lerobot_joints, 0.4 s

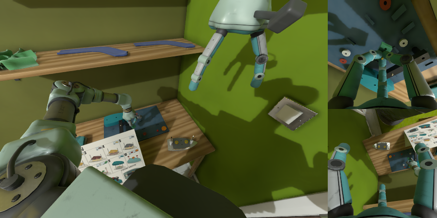R joints 160 -2 -133 83 -44 98 108, 383 25 619, 0 0 -100, 0 100 0, 142, tips 0 -82 147, 71 41 147, -71 41 147. L joints 83 59 -122 79 110 -61 70, 467 475 81, -1 0 -100, -83 -56 0, 0, tips 0 8 146, 7 -4 146, -7 -4 146. Torso joints 461. Base. Camera 100 38 746, 65 30 -70, 42 -91 0
{"right_j1.pos": 159.8, "right_j2.pos": -2.1, "right_j3.pos": -132.7, "right_j4.pos": 82.7, "right_j5.pos": -43.5, "right_j6.pos": 98.4, "right_j7.pos": 107.8, "right_grip.pos": 100, "right_thumb_x.pos": 0.0, "right_thumb_y.pos": -81.8, "right_thumb_z.pos": 146.7, "right_index_x.pos": 70.7, "right_index_y.pos": 40.8, "right_index_z.pos": 146.7, "right_middle_x.pos": -70.7, "right_middle_y.pos": 40.8, "right_middle_z.pos": 146.7, "left_j1.pos": 83.2, "left_j2.pos": 58.8, "left_j3.pos": -122.5, "left_j4.pos": 78.6, "left_j5.pos": 110.5, "left_j6.pos": -60.9, "left_j7.pos": 70.2, "left_grip.pos": 0, "left_thumb_x.pos": 0.0, "left_thumb_y.pos": 7.9, "left_thumb_z.pos": 145.7, "left_index_x.pos": 7.3, "left_index_y.pos": -3.8, "left_index_z.pos": 146.1, "left_middle_x.pos": -7.4, "left_middle_y.pos": -4.1, "left_middle_z.pos": 146.4, "t1.pos": 461.3, "forward.pos": 0.0, "left.pos": 0.0, "turn_left.pos": 0.0}

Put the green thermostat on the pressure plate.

{"right_j1.pos": 159.9, "right_j2.pos": -2.1, "right_j3.pos": -132.7, "right_j4.pos": 82.6, "right_j5.pos": -43.6, "right_j6.pos": 98.6, "right_j7.pos": 107.6, "right_grip.pos": 100, "right_thumb_x.pos": 0.0, "right_thumb_y.pos": -81.8, "right_thumb_z.pos": 146.7, "right_index_x.pos": 70.7, "right_index_y.pos": 40.8, "right_index_z.pos": 146.8, "right_middle_x.pos": -70.7, "right_middle_y.pos": 40.8, "right_middle_z.pos": 146.8, "left_j1.pos": 88.0, "left_j2.pos": 55.7, "left_j3.pos": -123.6, "left_j4.pos": 89.6, "left_j5.pos": 105.6, "left_j6.pos": -64.2, "left_j7.pos": 80.0, "left_grip.pos": 0, "left_thumb_x.pos": 0.0, "left_thumb_y.pos": -2.4, "left_thumb_z.pos": 140.0, "left_index_x.pos": -7.8, "left_index_y.pos": 4.3, "left_index_z.pos": 136.2, "left_middle_x.pos": 8.8, "left_middle_y.pos": 5.6, "left_middle_z.pos": 134.9, "t1.pos": 460.6, "forward.pos": 0.0, "left.pos": 0.0, "turn_left.pos": 0.0}
